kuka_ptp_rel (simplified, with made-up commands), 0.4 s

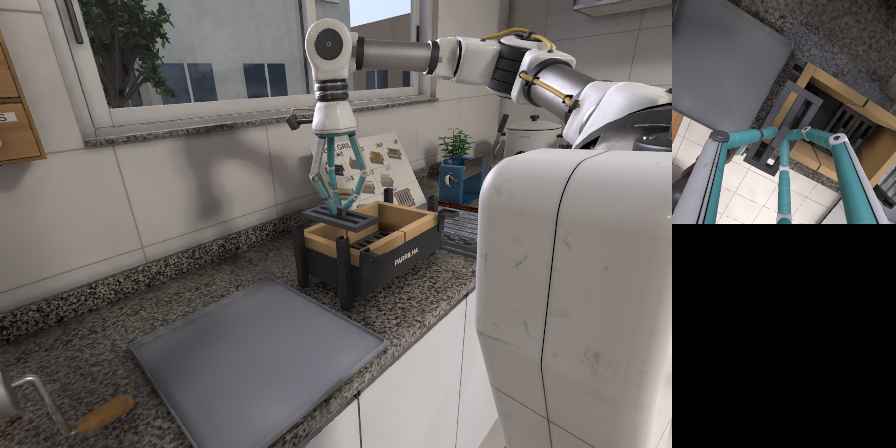R joints 115 39 -96 94 -73 97 -44, 508 -116 204, 0 0 -100, 14 -99 0, 6, tips 0 -16 199, 5 3 197, -5 4 197. Torso joints 340. Base. Camera -32 274 421, 77 -54 -35, -59 -80 -7

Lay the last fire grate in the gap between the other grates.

PTP_REL {A1 -1.69, A2 5.03, A3 -2.59, A4 -3.93, A5 -3.16, A6 -1.37, A7 -9.51}
GRIP(4.6)
SET_index({index_x -9.8, index_y 5.8, index_z -3.0})
SET_middle({middle_x 8.4, middle_y 4.7, middle_z -2.9})
SET_torso({t1 -0.9})
